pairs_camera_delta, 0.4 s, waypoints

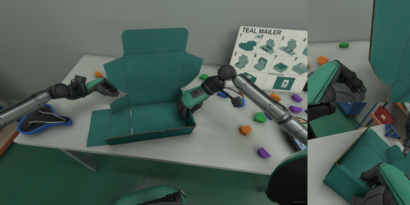R 143 51 559, -3 62 79, -97 17 -17, 3, tips 17 38 124, 24 57 125, 3 56 125, -12 55 122, -27 55 110. L -178 -40 601, 65 46 61, -7 83 -55, 0, tips 14 -44 124, 22 -53 126, 4 -51 125, -13 -51 121, -28 -53 109. Base. Head -13 44. Camera 508, 3 -63 -78

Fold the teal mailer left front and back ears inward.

R: position x=-1 y=+4 z=+5 rotation rx=+0.8 ry=+2.7 rz=-2.2 grip=-3 thumb thumb_x=+4 thumb_y=+35 thumb_z=-20 index index_x=-4 index_y=-20 index_z=-9 middle middle_x=+1 middle_y=-11 middle_z=-6 ring ring_x=+0 ring_y=-6 ring_z=-3 little little_x=+0 little_y=+1 little_z=+0 | L: position x=+0 y=+0 z=+0 thumb thumb_x=+1 thumb_y=-3 thumb_z=-1 index index_x=+0 index_y=+3 index_z=-1 middle middle_x=+0 middle_y=+1 middle_z=+0 ring ring_x=+0 ring_y=-1 ring_z=+0 little little_x=+0 little_y=+0 little_z=+0 | base forward=+0 left=+0 turn_left=+0.0
